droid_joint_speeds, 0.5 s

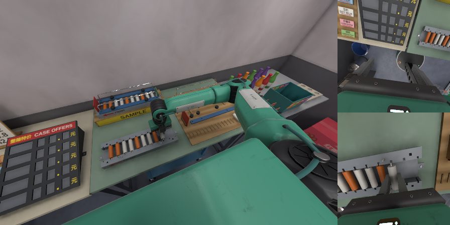R joints 71 37 -93 119 -110 85 84, 449 -111 896, 0 0 -100, -1 -100 0, 20. L joints 19 104 -1 132 112 -94 41, 352 413 1173, 0 0 -100, 0 -100 0, 110. Torso joints 689. Base. Head -22 50. Camera 126 -27 1476, 59 -24 -77, -37 -93 0

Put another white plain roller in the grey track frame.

[-0.03, -0.02, -0.03, -0.04, -0.05, -0.02, -0.03, 0.89, 0.00, 0.00, 0.00, 0.00, 0.00, 0.00, 0.00, 0.00, 0.000, 0.000, 0.000, 0.000, 0.00, 0.00]
